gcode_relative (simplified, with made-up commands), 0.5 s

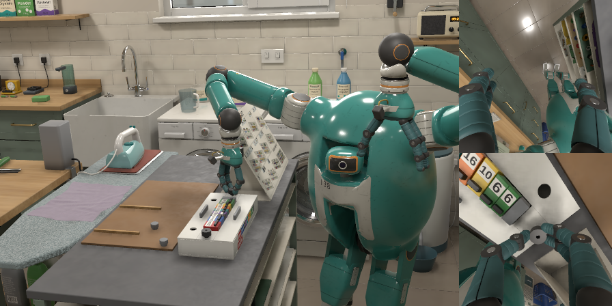R 273 -322 974, 0 -2 -100, -17 -98 2, 17, tips 0 -16 145, 12 17 146, -12 20 146. L 409 305 1241, 0 0 -100, 0 -100 0, 126, tips 0 75 145, 12 -74 147, -12 -74 147. Base. Camera 1508 882 1647, -68 -67 -30, -69 72 -5

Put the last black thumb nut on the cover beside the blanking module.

T1 G91 G1 X-2.0 Y-3.2 Z0.3 A1.3 B-0.4 C25.9 S19.6
T1 M100 (thumb) 0.0 -14.6 5.3
T1 M100 (index) 0.0 12.9 4.3
T1 M100 (middle) 0.0 14.4 4.5
